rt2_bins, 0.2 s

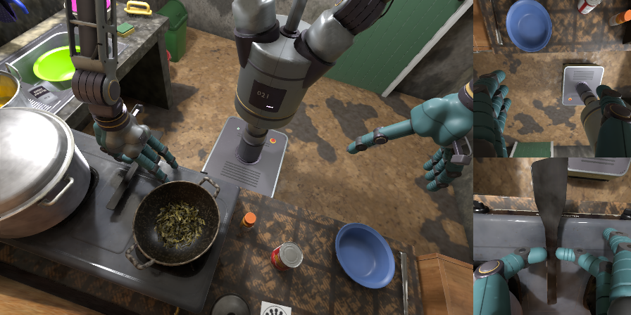R 667 -351 135, -1 3 -100, -8 100 3, 17, tips 0 -26 208, 37 124 232, 0 20 211, -37 125 232. L 481 426 384, 0 0 -100, 0 -100 0, 202, tips 0 120 232, 37 -117 234, 0 -117 234, -37 -117 234. Camera 975 27 877, -54 -6 -84, -32 94 14

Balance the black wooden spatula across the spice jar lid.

0 121 132 139 128 128 128 252 128 128 128 128 128 128 128 128 128 128 128 128 128 128 128 128 128 128 0 128 128 128 128 128 128 128 128 128 128 128 128
